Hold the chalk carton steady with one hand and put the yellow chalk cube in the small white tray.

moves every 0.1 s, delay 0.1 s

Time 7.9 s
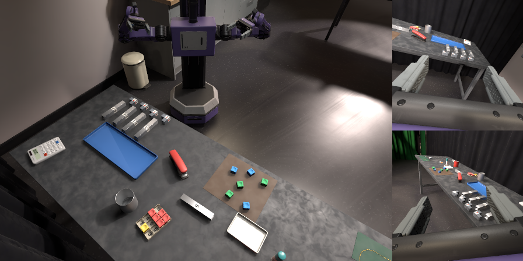C550 R419648565538507408413467462094e361704662 L555650562429507430430485570094e629694660

hold
R500498500 L500498500
R500492500e500492500 L500492500e500492500
R500484500e500484500 L500484500e500484500
R500475500e500475500 L500475500e500475500
R500467501e500469498 L500467501e500469499
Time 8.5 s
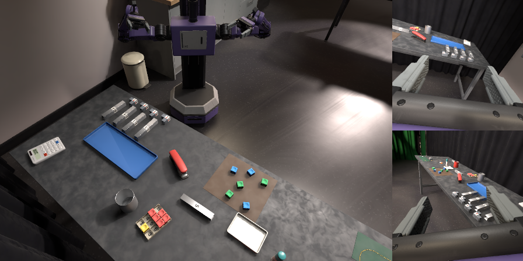C550 R419646565538507408413467462094e361702662 L555647562429507430430485570094e629693659

R500464500e500466497 L500464500e500466498
R500463500e500465498 L500463500e500466498
R500467500e500467499 L500467500e500468499
R500470500e500469500 L500470500e500470500
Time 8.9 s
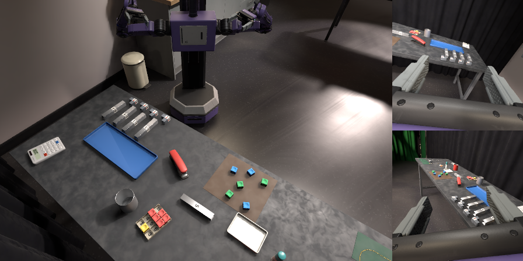C550 R419634565538507408413467462094e360690661 L555635562429507430430485570094e629680659

R500471500e500471500 L500471500e500471500
R500471500e500471500 L500471500e500471500
R500471500e500471500 L500471500e500471500
R500472500e500472501 L500472500e500471501
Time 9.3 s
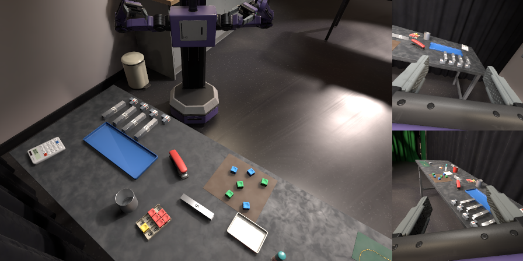C550 R419626565538507408413467462094e360683661 L555627562429507430430485570094e629674659

R500476500e500474503 L500476500e500473503
R500483500e500481503 L500483500e500480503
hold
R500496500
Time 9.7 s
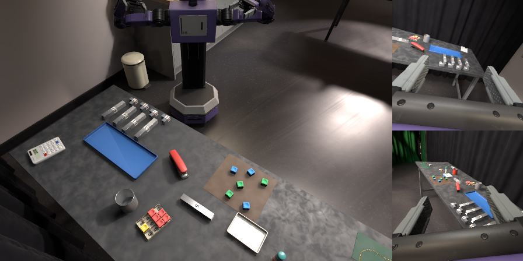C550 R419619565538507408414467462094e361675661 L555620562429507430430485570094e629665659

hold
hold
hold
hold
B502500500
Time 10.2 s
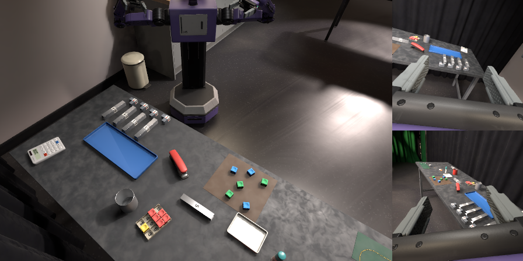C550 R419618565538507408413467462094e361674662 L555620562429507430430485570094e629664660

B507500500
B514500500
B522500500
B531500500
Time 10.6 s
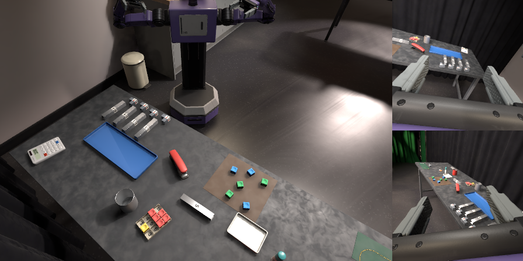C550 R419618561538507408413467462094e361674657 L555620557429507430430485570094e629664655

B538500500
B545500500
B551500500
B558500500
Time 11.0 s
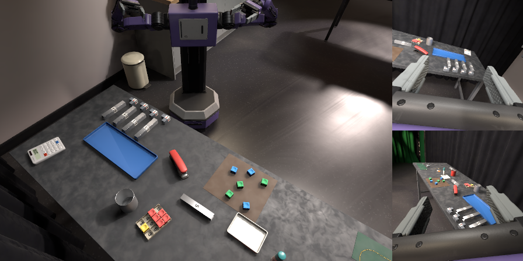C550 R420618546538507408413467462094e361674645 L555620542429507430430485570094e629664643

B563500500
B567500500
B570500500
B574500500
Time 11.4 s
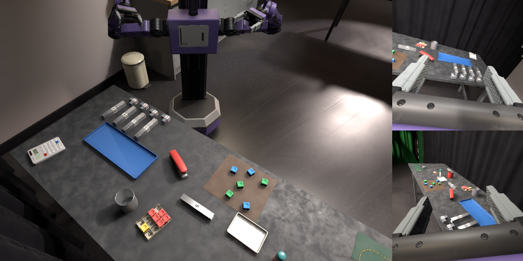C550 R420618520538507408413467462094e362674620 L556620516429507430430485570094e630664618

B576500500
B577500500
B577500500
B577500500
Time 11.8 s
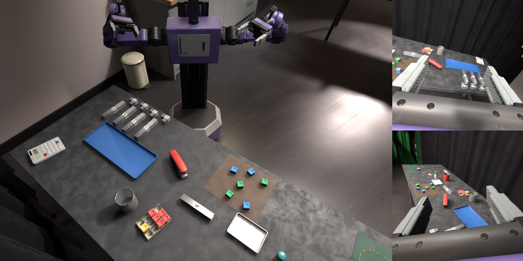C550 R421618489538507408413467462094e362674590 L557620486429507430430485570094e631664587

B576500500
B574500500
B571500500
B566500500
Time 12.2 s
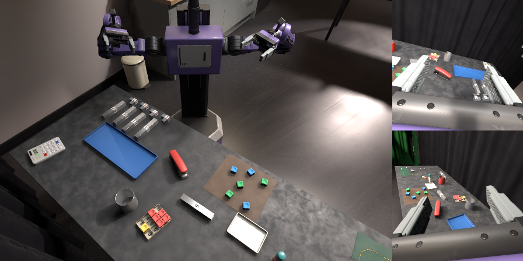C550 R422618458538507408413467462094e363674559 L558620455429507430430485570094e631664557

B562500500
B556500500
B551500500
B544500500
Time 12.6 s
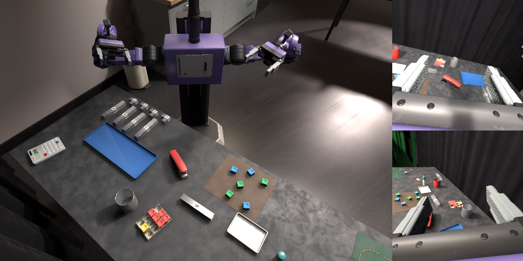C550 R422618434538507408413467462094e364674533 L558620430429507430430485570094e632664531

B537500500
B530500500
B522500500
B514500500
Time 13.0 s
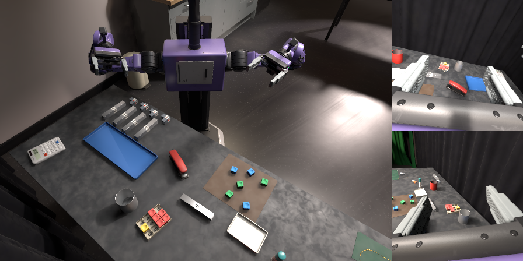C550 R423618418538507408413467462094e364674515 L559620415429507430430485570094e632664513

L500499502 B506500499
B506500491
B513500476
R499500500 L499500499 B523499457
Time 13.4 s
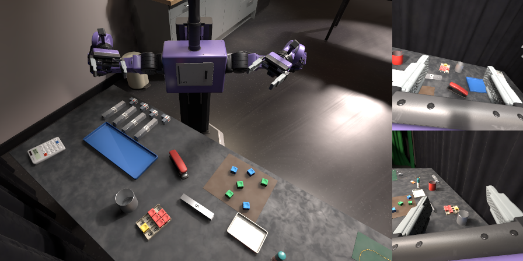C550 R420618418535507407413467465094e364674515 L556619412427507432432485572094e632664506

B530499442
R497502497 L497502495 B536498433
B538498429
B538498429
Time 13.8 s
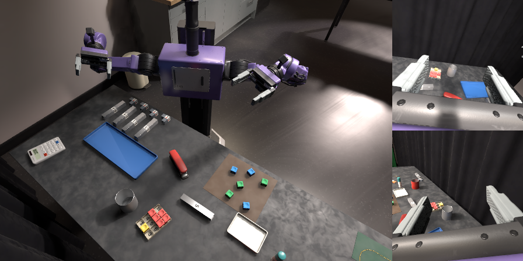C550 R403618419521507402408467478094e363674522 L536620391417507444444485581094e627664480

L499500500 B534498436
B528499448
B520499464
R502499502 L502498503 B510500482
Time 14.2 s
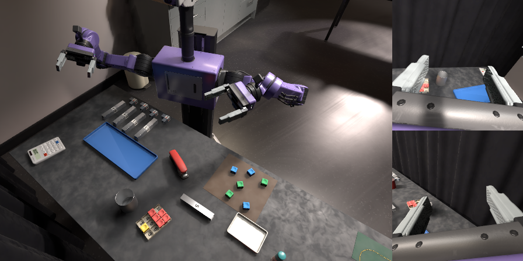C550 R384619423504507400406467494094e363674533 L511620373409507459458485589094e615664443

hold
R503499500 L504499502
R502499500
hold
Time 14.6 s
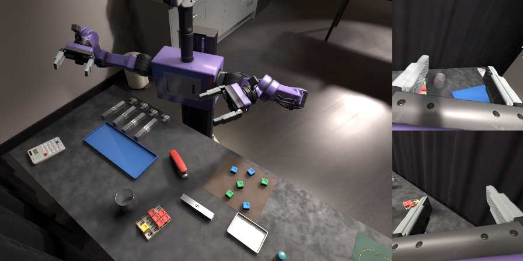C550 R383618424502507400406467496094e363674535 L509620373408507460460485590094e612664437

hold
hold
hold
hold
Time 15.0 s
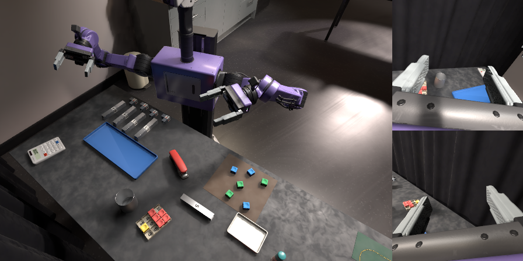C550 R383618424502507400406467496094e363674535 L509620372408507460460485590094e613664437

hold
R507507493501500499460 L495506495500500499460
R515514485502500499460 L490512490501499497460
R526525472505499498460 L483522482502498495460
R534534462507499497460 L477531475503497493487
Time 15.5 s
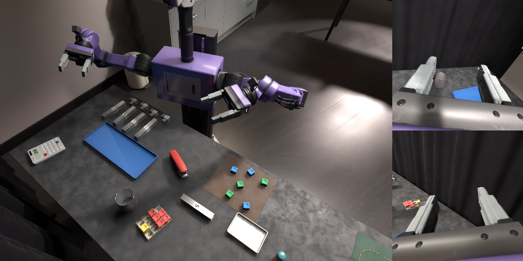C550 R385620423502508400406468495054e363673535 L508621371409508460459485590056e612664437

R540540456508499497460 L472538470504496491500
R544544454509499496479 L469542467504496489500
R546545453509498496500 L468544466504495489500
R547545453509498496500 L468544465505495488500
